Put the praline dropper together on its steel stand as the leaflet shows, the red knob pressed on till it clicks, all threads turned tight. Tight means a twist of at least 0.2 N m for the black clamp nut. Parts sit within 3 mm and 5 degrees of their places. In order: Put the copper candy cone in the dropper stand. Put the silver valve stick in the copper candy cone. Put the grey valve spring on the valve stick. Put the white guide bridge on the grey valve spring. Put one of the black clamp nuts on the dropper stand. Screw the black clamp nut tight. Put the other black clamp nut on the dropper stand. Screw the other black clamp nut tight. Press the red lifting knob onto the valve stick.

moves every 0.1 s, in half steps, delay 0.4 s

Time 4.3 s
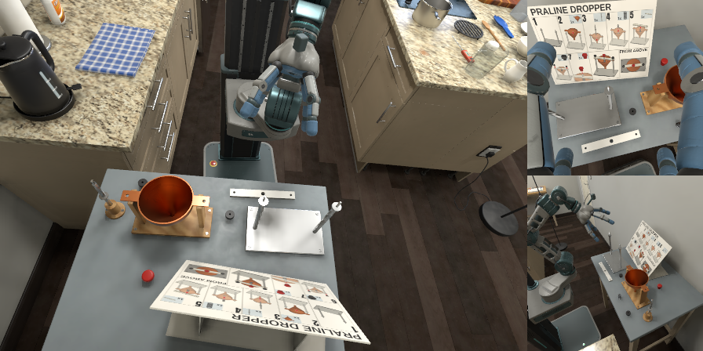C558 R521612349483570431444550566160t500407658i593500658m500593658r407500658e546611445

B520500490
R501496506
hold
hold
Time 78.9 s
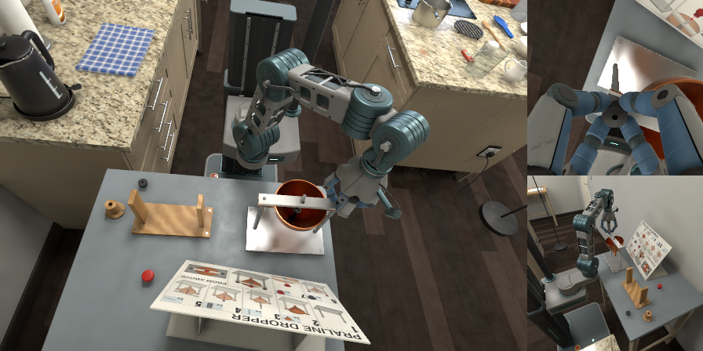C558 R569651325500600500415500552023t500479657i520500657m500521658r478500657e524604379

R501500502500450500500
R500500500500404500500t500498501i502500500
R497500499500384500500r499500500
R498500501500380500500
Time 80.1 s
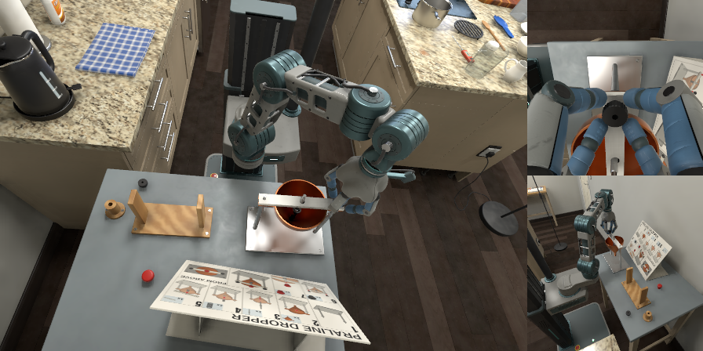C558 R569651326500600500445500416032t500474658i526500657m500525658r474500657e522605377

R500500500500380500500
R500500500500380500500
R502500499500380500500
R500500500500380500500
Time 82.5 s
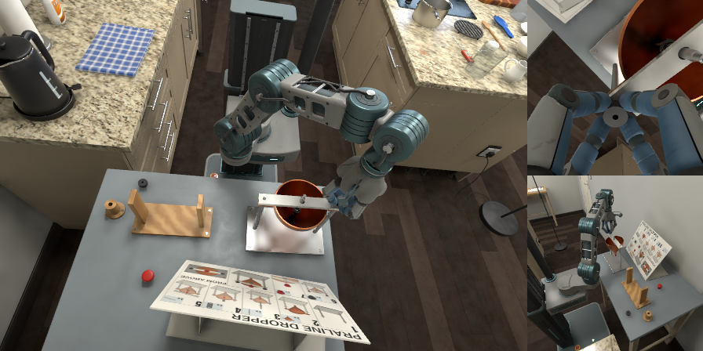C558 R569651326500600500517500599020t500481657i520500657m500519657r481500657e519608373

R500498500500620500500
R500498500500622500500
R500498500500620500500
R500498500500620500500
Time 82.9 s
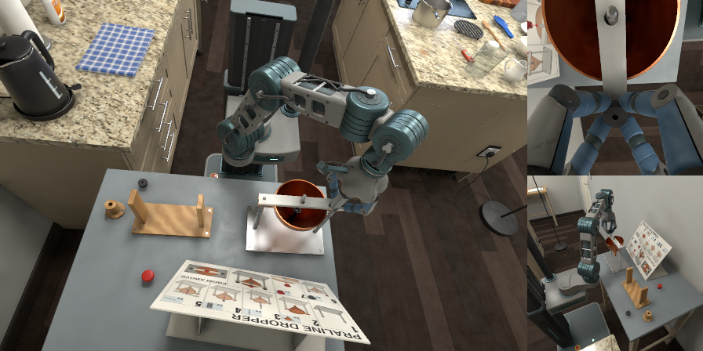C558 R569651326500600500588500548020t500481657i520500657m500519657r481500657e519607374

R500498500500620500500
R500498500500622500500
R500498500500622500500
R500498500500620500500
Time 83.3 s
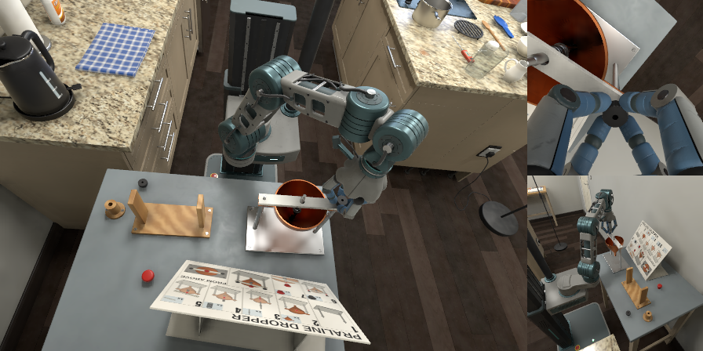C558 R569651326500600500592500462020t500481657i520500657m500519657r481500657e520606375

R500498500500620500500e501500502
R500498500500620500500
R500498500500620500500
R500500500500622500500
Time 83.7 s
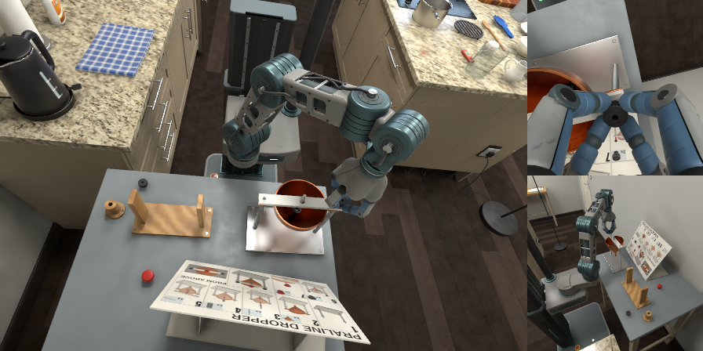C558 R569651326500600500527500404020t500481657i520500657m500519657r481500657e521605376

R500498500499622498500
R500498500500620500500
R500498500500620500500
R500498500500620500500t500509496i488499494m500487494r513499494e504500502
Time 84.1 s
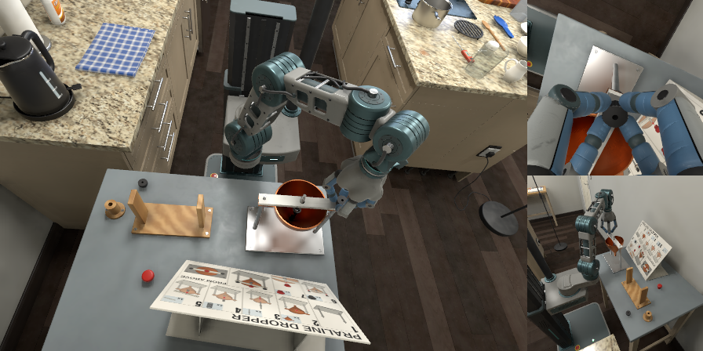C558 R569651326500600500442500418019t500481657i520500657m500519657r481500657e522605376

R500498500498620501500t500503499i496500498m500496498r504500498
R500498500500612500500t500499500i501500500m500501500r499500500
R500500500500572500500t500497500i503500500m500503500r497500500
Rt500495500i504500500m500504500r495500500
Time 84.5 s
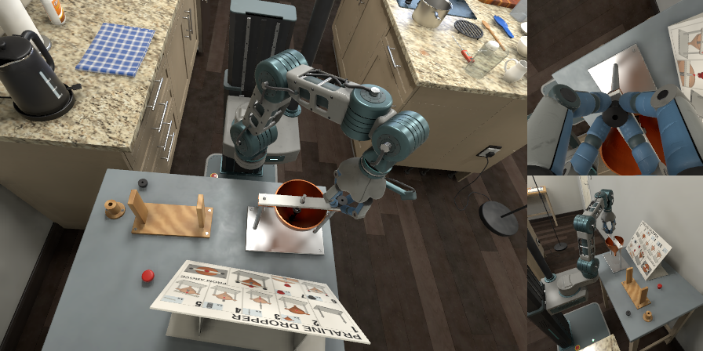C558 R569651326500600500400500495020t500481657i520500657m500519657r481500657e523604378

hold
Rm500503500r498500500
R500500500500492500500i502500500r499500500
R500500500500450500500t500499500r499500500
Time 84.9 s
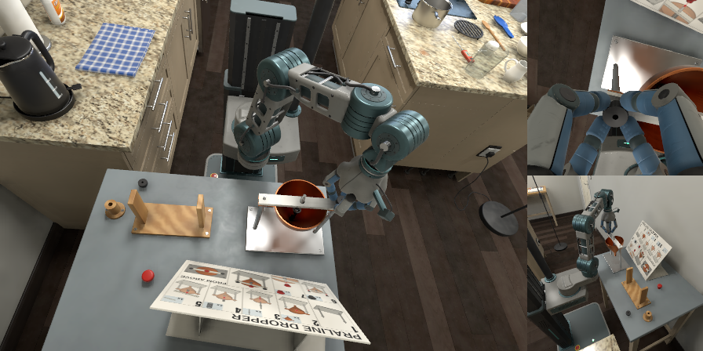C558 R569651326500600500417500556025t500478657i522500657m500522657r478500657e524604379

R500500500500406500500m500501500
R500498500500384500500
R498500501500380500500
R500500500500380500500
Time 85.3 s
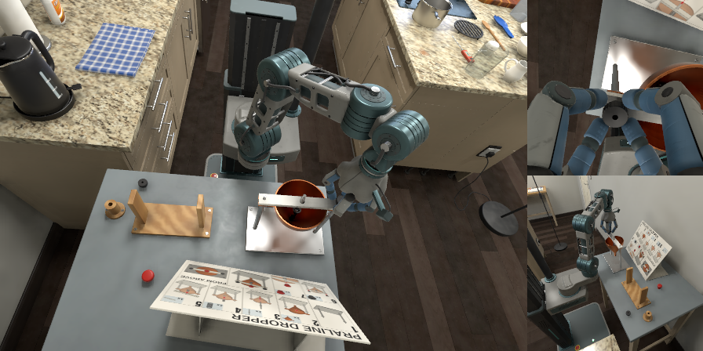C558 R569651326500600500414500551031t500475658i525500657m500525657r475500657e524604379

R499500498500380500500
R500500500500378500500
R500500500500378500500
R500498500500380500500e491506489
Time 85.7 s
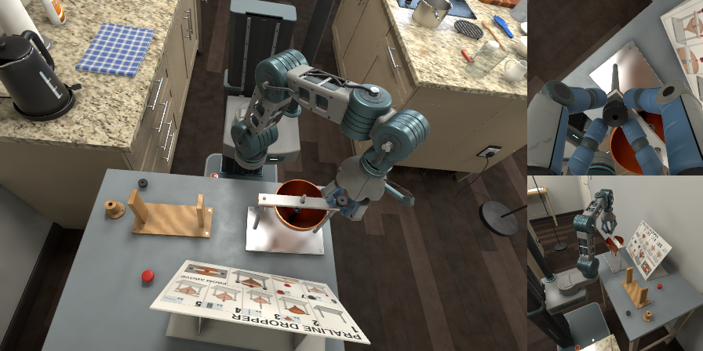C558 R569651326500600500405500469033t500474658i526500657m500526658r474500657e522605378

R500500500500380500500
R498500501500380500500
R500500500501380502500
R500500500501380502500
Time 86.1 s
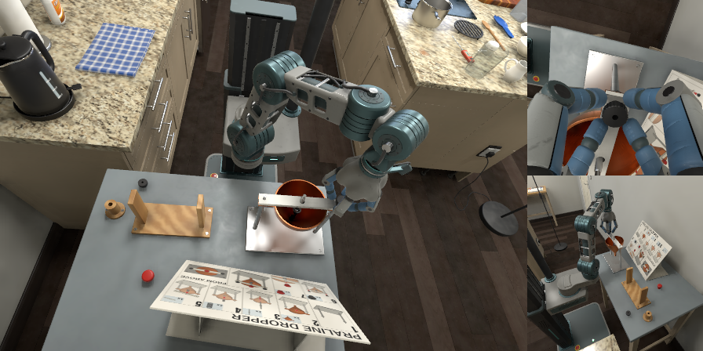C558 R569651326500600499466499406033t500474658i526500657m500526658r474500657e521605376

R500500500502380499500
R500500500500380500500
R500500500500380500500
R500500500500380500500
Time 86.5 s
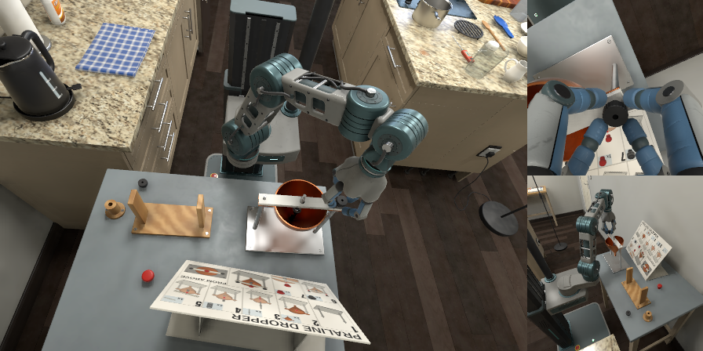C558 R569651326500600500552500414033t500474658i526500657m500526658r474500657e520606375

R500500500500380500500
R500500500500378500500
R500500500500378500500
R500500500500380500500
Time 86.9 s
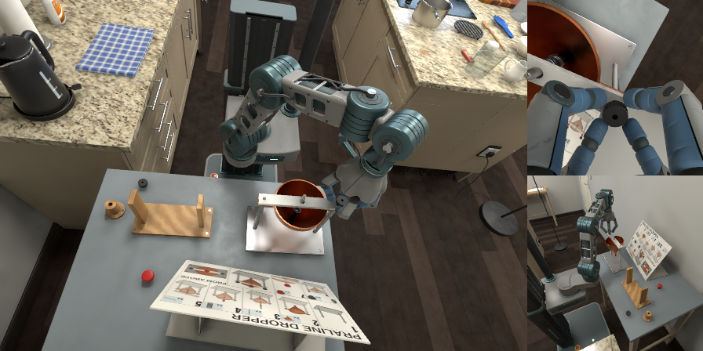C558 R569651326500600500599500486033t500474658i526500657m500526658r474500657e520607374

R500500500500380500500
R500500500500380500500
R500500500499380498500t500505500i496500500m500495500r504500500e495508496
R498500501499380498500
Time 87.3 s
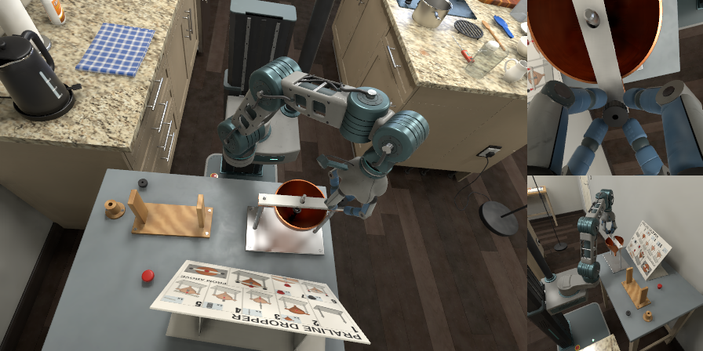C558 R569651326500600501572500569033t500474658i526500657m500526658r474500657e520607374

R498498501500388500500t500505500i496500500m500495500r504500500
R502500499500428500500t500505500i496500500m500495500r504500500
R502500499500482500500t500501500i496500500m500495500r505500500
R498500501499544498500i501500500m500499499r505500500
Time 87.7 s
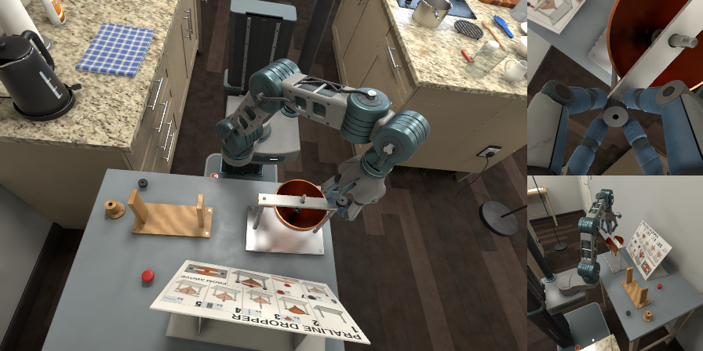C558 R569651326500600500491500600028t500477658i524500657m500524658r476500657e519608373

R500500500500592500500t500507496i492500496m500490495r508500496
R500500500500614500500t500514493i483500491m500482490r516500491
R500500500500616500500t500518491i476500487m500476486r523500486
R498498501500616500500
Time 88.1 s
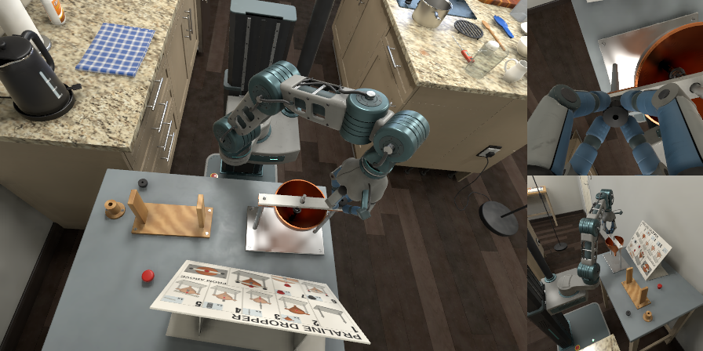C558 R569651326500600500456500590023t500479658i521500658m500521659r479500658e519608373

R500498500500616500500i478500488m500477487
R500498500500618500500e501500497
R500498500500618500500t500516492
R500498500500616500500
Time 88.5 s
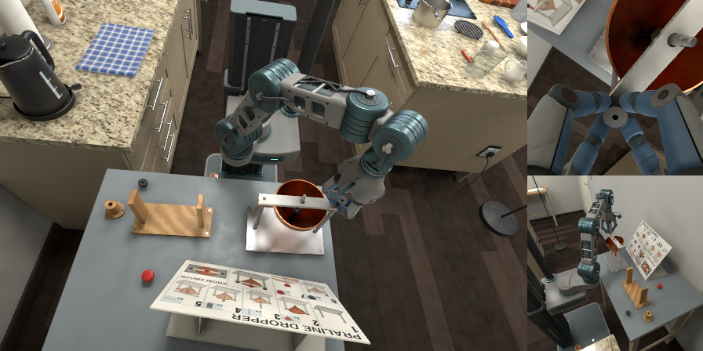C558 R569651326500600500535500594019t500481657i519500657m500519657r481500657e519607374

R500498500500616500500
R500498500500616500500
R500498500500616500500
R500498500500616500500
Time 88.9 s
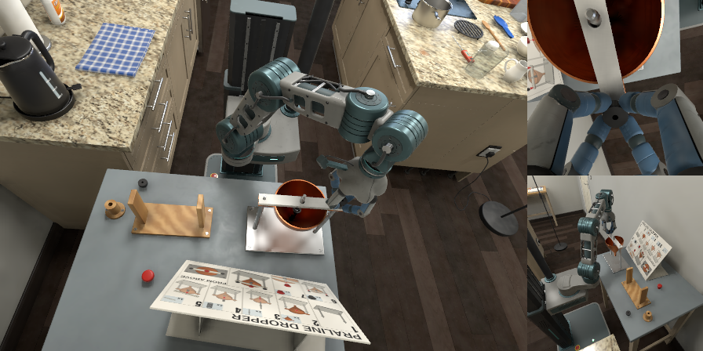C558 R569651326500600500594500533019t500481657i519500657m500519657r481500657e519607374

R500498500502618499500
R500498500502618499500e502500499
R500498500500616500500
R500498500500616500500
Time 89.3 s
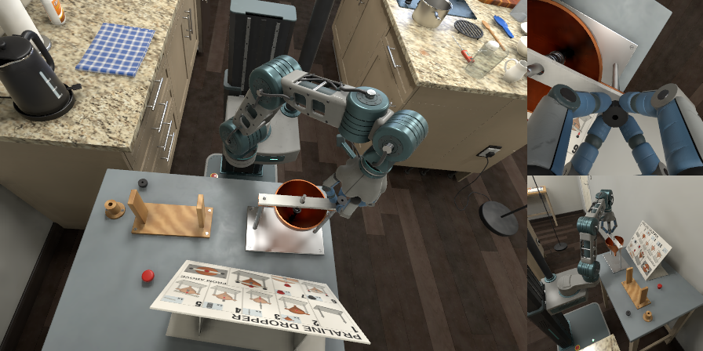C558 R569651326500600500587500450019t500481657i519500657m500519657r481500657e520606375

R500498500500616500500
R500498500500616500500
R500498500500616500500
R500498500500616500500
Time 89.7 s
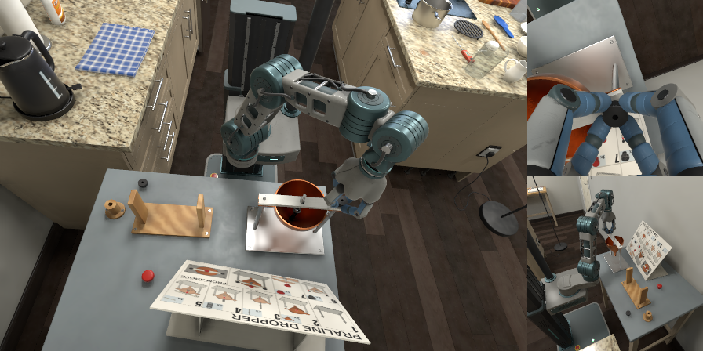C558 R569651326500600500518500402019t500481657i519500657m500519657r481500657e521606375

R500498500498618501500e502498503
R500498500498618501500
R500498500500616500500
R500498500500616500500
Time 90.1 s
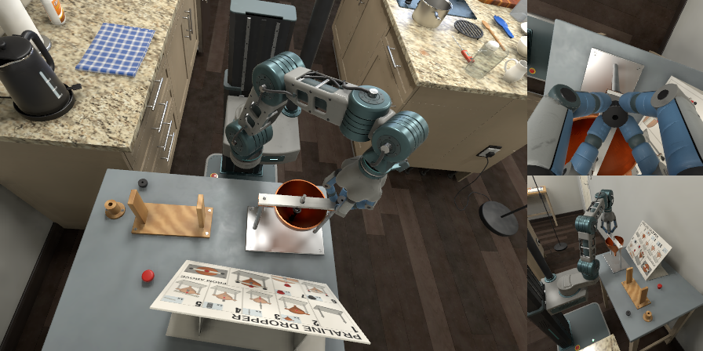C558 R569651326500600500437500422019t500481657i519500657m500519657r481500657e522605377

R500498500500610500500t500511495i485499493m500484493r515499492
R500498500500570500500t500513494i483499491m500482491r518499490
R500498500500526500500t500514493i480499489m500479489r520499488
Rt500516492i478499488m500477487r522499487
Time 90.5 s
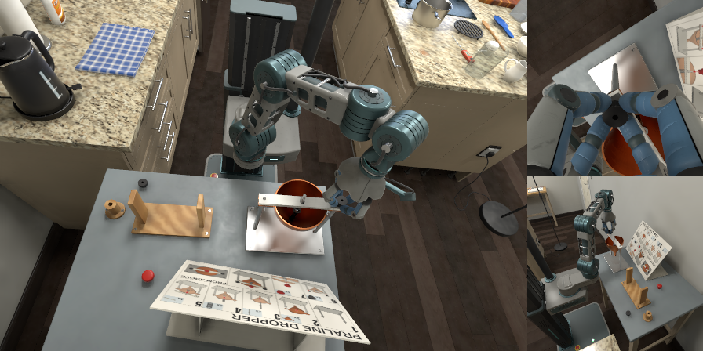C558 R569651326500600500400500498019t500481657i519500657m500519657r481500657e523604378

Ri478499488r522499487
Ri478499488r522499487
Ri478499488r522499487
hold
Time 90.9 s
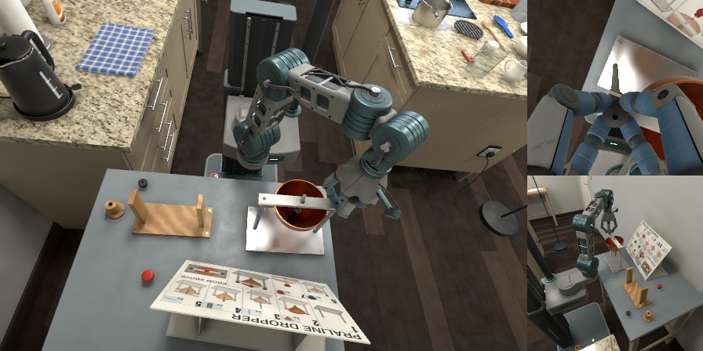C558 R569651326500600500407500538020t500481657i520500657m500519657r481500657e524604379

hold
R499496498
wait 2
Rt500512494i483499491m500482491r517499490
Rt500504498i494500497m500494497r506500497
Rt500499500i501500500m500501500r499500500
Rt500497500i503500500m500503500r497500500
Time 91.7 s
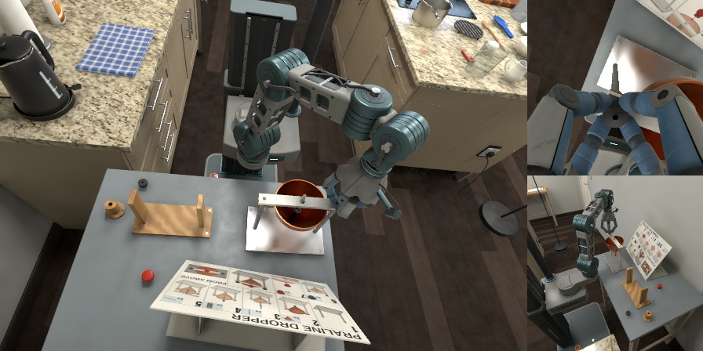C558 R569651326500600500407500537020t500481657i520500657m500520657r481500657e524604379

R498498501t500495500i505500500m500505500r496500500
R498500501500502500500t500490500i511500500m500510500r491500500
Ri508500501m500508500
Rt500495500
Rr498500500
hold
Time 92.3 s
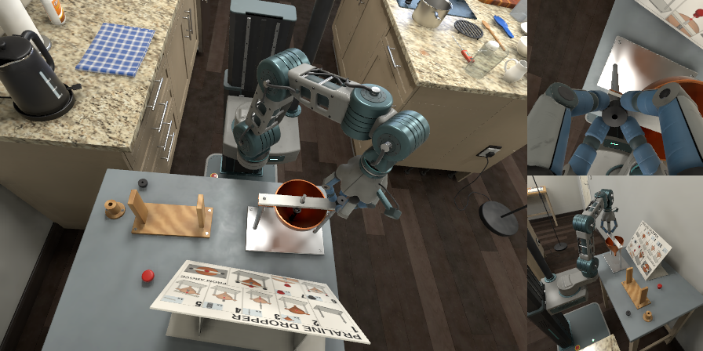C558 R569651326500600500408500538028t500476657i523500657m500524658r477500657e524604379

R500496500
R500478500
R500460500
R501454502
